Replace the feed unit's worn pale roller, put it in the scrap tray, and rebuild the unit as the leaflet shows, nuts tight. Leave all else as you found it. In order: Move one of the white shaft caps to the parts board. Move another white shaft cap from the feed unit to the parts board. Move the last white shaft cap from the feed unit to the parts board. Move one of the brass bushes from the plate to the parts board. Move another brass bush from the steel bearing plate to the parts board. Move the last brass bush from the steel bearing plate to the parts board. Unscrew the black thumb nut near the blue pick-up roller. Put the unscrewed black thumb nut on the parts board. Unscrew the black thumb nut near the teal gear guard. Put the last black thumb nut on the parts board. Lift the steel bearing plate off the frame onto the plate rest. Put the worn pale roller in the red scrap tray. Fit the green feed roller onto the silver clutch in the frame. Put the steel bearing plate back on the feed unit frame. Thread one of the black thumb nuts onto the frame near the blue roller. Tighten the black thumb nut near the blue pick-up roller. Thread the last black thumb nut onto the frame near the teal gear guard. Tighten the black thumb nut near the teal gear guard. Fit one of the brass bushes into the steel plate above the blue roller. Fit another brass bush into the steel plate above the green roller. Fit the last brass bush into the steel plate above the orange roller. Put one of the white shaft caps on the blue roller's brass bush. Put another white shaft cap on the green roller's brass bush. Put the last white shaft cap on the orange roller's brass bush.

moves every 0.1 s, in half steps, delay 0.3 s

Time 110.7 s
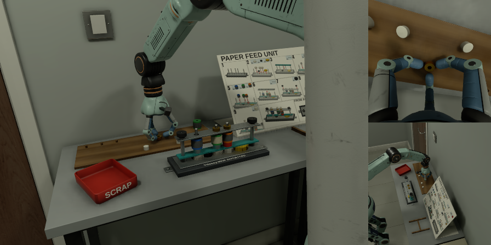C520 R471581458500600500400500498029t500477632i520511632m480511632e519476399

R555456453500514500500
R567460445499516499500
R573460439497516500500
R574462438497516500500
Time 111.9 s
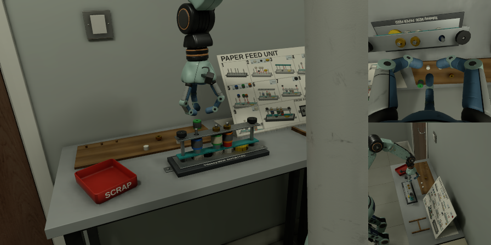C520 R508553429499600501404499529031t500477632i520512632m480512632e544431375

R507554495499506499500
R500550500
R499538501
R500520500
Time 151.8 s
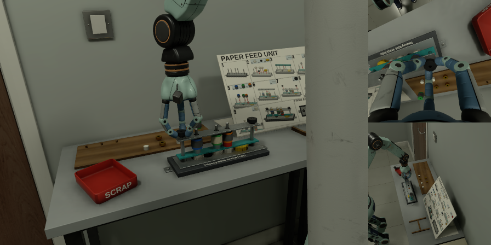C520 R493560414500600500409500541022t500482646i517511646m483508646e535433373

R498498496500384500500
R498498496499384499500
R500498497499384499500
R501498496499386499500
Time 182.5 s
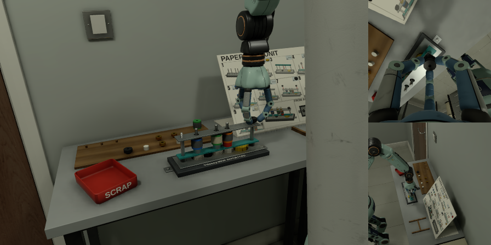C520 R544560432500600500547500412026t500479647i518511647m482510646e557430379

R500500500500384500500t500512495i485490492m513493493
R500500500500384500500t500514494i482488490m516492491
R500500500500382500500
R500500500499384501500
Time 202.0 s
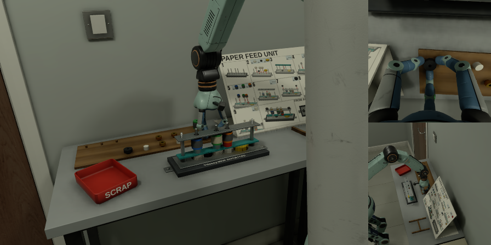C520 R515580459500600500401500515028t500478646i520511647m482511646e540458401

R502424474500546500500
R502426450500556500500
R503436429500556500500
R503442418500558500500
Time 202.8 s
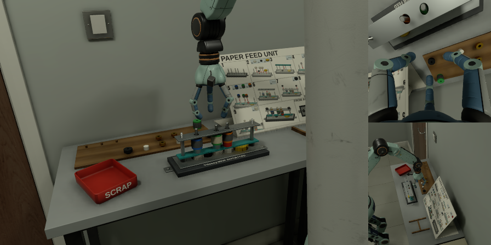C520 R516557444500600501420499560066t500459646i535520647m465520646e545437385

R501514455499554499500
R500542473499538501500
R500556492499518501500
R500554500
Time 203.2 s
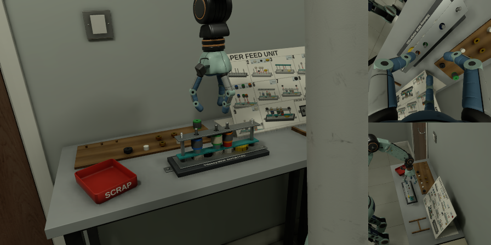C520 R517548428500600501451499587066t500459646i535520647m465520646e549428372

R500544500
R501530496
R503518494
R501510496
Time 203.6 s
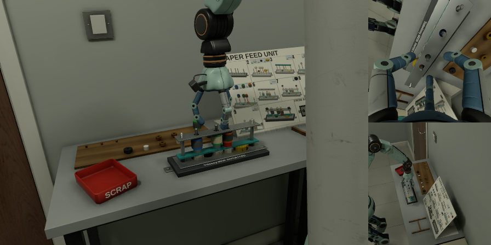C520 R518559425500600500468500595066t500459646i535520647m465520646e546431376

hold
hold
hold
Rt500503502i495497500m504497501
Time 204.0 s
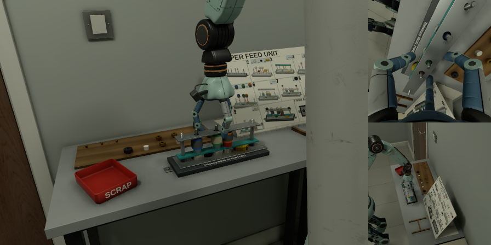C520 R518563424500600500468500595066t500459646i536520647m465521646e545432378

Ri494497499m503497500
Rt500504502i494496499
Rt500506500i494496499m504496500
Rt500507500i495495499
Rt500508499i496495499m504496499
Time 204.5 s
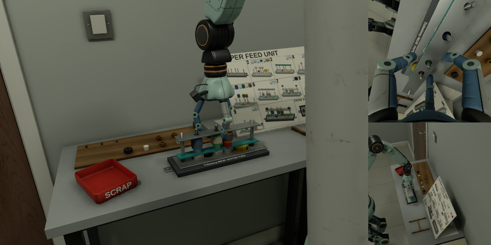C520 R518564424500600500468500595060t500462648i532519647m466520647e545432378

R501500499t500507499i497494499m505495498
Rt500508498i498493499m505495498
Rt500508498m505494498
hold
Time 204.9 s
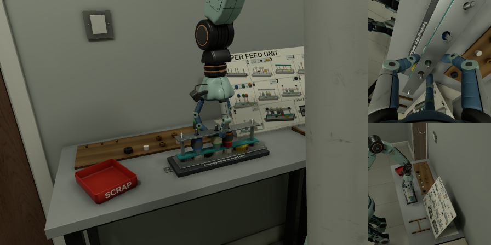C520 R518564424500600500468500595051t500469648i529518646m469518647e545433378

Ri500499500m501498500
Rt500508498m501497500
Rm501496501
R500498500t500509498m501494500
R499496501m502493500
R500488503t500510497i500498500m503492498
R501480501
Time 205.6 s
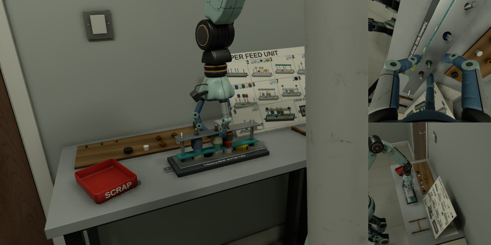C520 R518563424500600500468500595051t500471648i530519647m470519647e545432378

R500470500
R500464500
R500460500
R501458501500502500500t500508498
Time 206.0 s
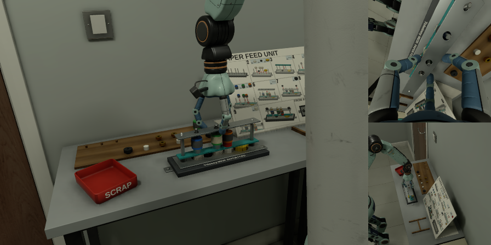C520 R518561424500600500467500595050t500472648i530520647m470519647e546431377

R516454506500504500500t500509498
R534454513t500510497
R554476518500504500500t500508498
R570498521499504499500t500501500
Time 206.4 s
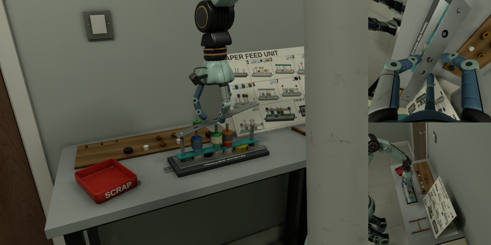C520 R518552424500600500468500595048t500472648i530518647m471519647e548428372

R566506520500504497500t500498501
R534504510
R507500501t500498501
R499500499500500500500
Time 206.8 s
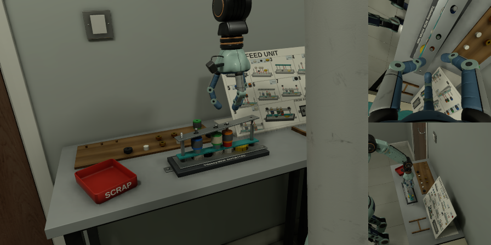C520 R531548428500600500471500596039t500482646i530518647m472512646e554425370

Rt500499500
hold
Rt500486500m497506501
Rt500480500i505503500m492509501
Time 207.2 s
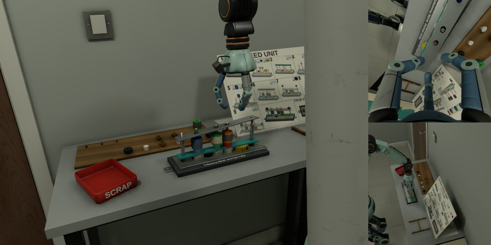C520 R533548429500600500471500596041t500479647i530518647m472512646e555425370

R497502500
R486506498499498499500
R474512495497498497500
R470516494497496494500
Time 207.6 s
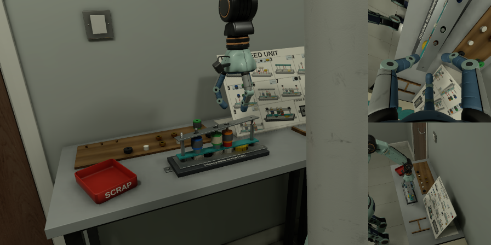C520 R533548429500600500471500596057t500464647i532519647m468518647e555425370

R469516493497496494500
R469516493496498496500
R469516493496498496500
R467516494497496494500
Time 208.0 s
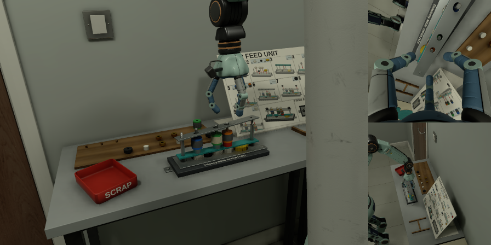C520 R528551428503600498469503595065t500459647i535520647m465520647e552427372

R467518494497496494500
R470516494496498496500
R477518495497498497500
R489522498
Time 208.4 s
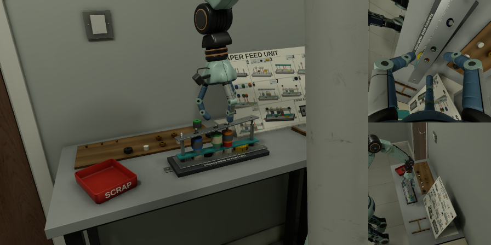C520 R521554426507600496467507594065t500459647i535521647m465520647e547430375

R499524499
R503520497
R503514494
hold
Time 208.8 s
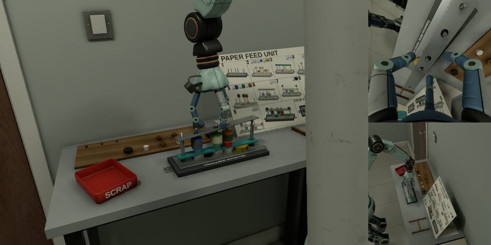C520 R517559425509599494466509594065t500459647i535521647m465520647e543433378

hold
R500502500499500499500
R501504499
hold
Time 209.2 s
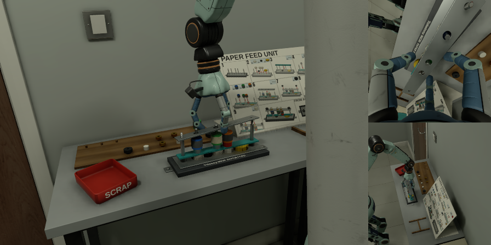C520 R517561424509599494466509594065t500459647i535521647m465521647e543434379

hold
R500500500
Ri501499500
Rt500506500i495497500m504497500
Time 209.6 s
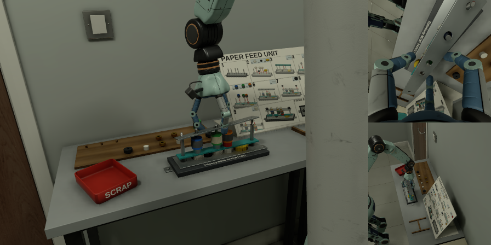C520 R518562424510599493466510594066t500459647i535521647m465521647e542435380

Rt500503502
Rt500503502i495497500m504497500
Rt500504501i495496499m504497500
Rt500507500i495495499
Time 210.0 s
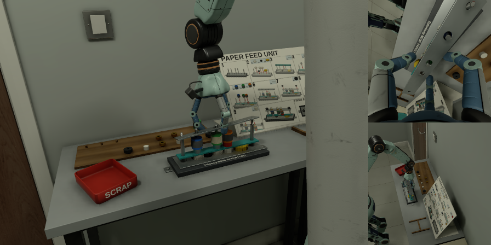C520 R518562424510599493466510594062t500462647i534520647m466520647e542435380

Rt500507499i495494498m502499500
Rt500507499i496494498
Rt500507499i498494499
R501500499499500499500t500506500i500494500
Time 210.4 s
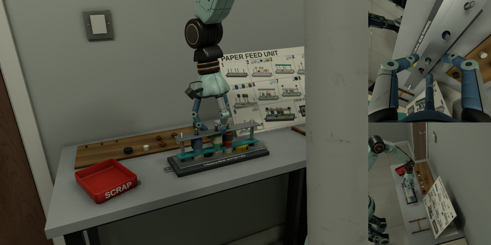C520 R517562424510599493466509594051t500468648i529518647m470517647e542435380

Rt500506500i502496501
R501502499500500500500t500506499i503496501
Rt500507498i503497500
Rt500508497i504497500
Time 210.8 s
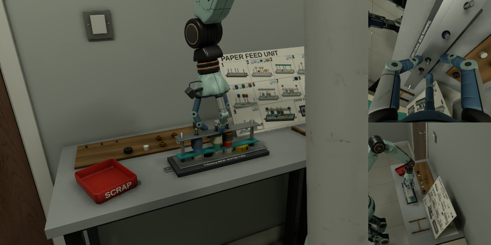C520 R518562424510599493467510594045t500475647i528517646m471517647e542435380

Rt500509497
hold
hold
hold
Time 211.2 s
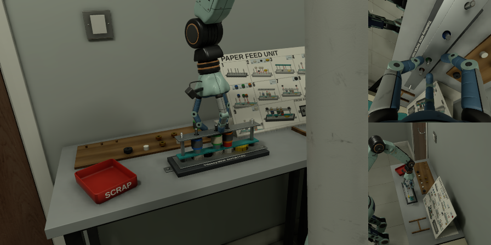C520 R518562424510599493467510594044t500478647i530518647m471517647e542435380

Rt500500499i501498500
Rt500499500i499500500m500499500
R499500501t500498500i502501500m498501500
R497500503t500496500i504502500m496503500
R497498503t500483500i510505500m491506500
R499496504t500479500i510504500m492505500
R500486503503500506500t500485500i504501500m496501500
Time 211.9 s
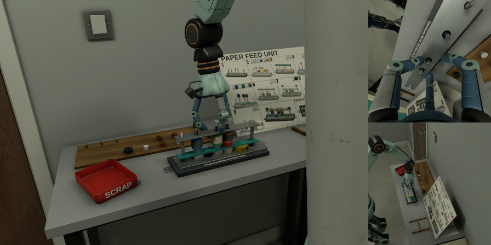C520 R518561424510599493467510594046t500478647i530519647m470518647e542435380

R503476500509500511500t500495500i498498500m501499500
R503472497510500512500m502498500
R501476499509500511500
R500486500506498508500
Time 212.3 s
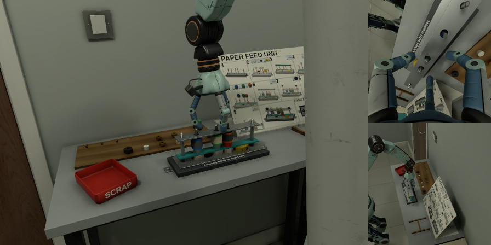C520 R517559425507600495466507594071t500458647i539523647m463522647e543434379

R500496500
R499500501500500500500
hold
R500500500
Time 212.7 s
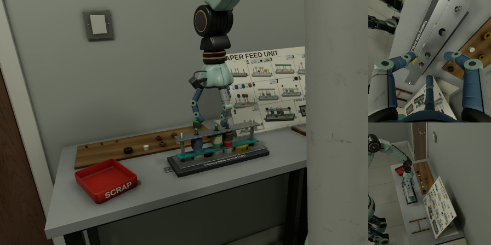C520 R517555425500600500465500594066t500459647i536521647m464521647e547429374

hold
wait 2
R500508500
R501514499499502501500
R501516499
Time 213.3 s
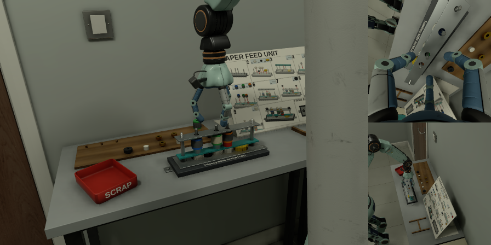C520 R517555425500600500466500594066t500459647i536521647m464521647e547429374

R501516499
R500516497
R501516499
R500514500
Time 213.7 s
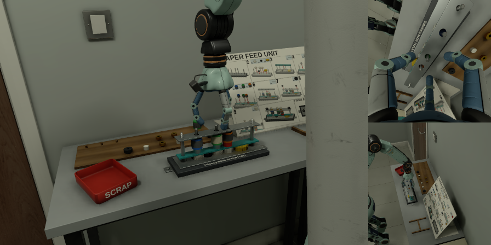C520 R518558425500600500466500594066t500459647i536521647m464521647e547430375

R500512500
R500510497
R501510496
R501508496
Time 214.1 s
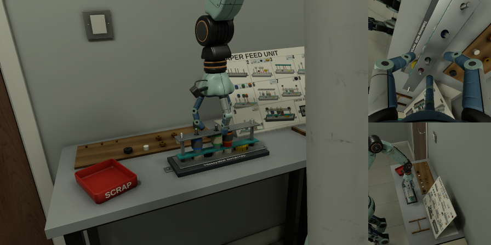C520 R518561425500600500467500594066t500459647i536521647m464521647e546432377

R501506499
R501504499
hold
hold
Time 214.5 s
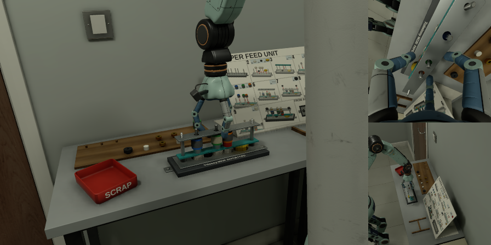C520 R518563424500600500467500594066t500459647i536521647m464521647e545432378

hold
Rt500504501i495496499
Rm505497500
Rt500505501i495495499
Rt500506500i495495499m504497500
Rt500506500
